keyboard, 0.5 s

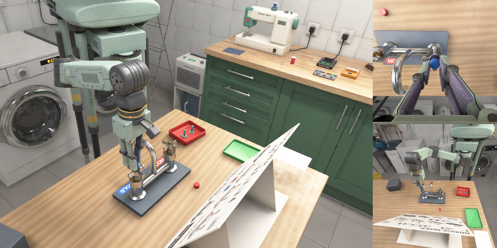R -113 528 591, 0 100 -1, -59 -1 -81, 18. Base. Camera 681, 3 56 83, 100 -6 0

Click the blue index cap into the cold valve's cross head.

> f11 x6
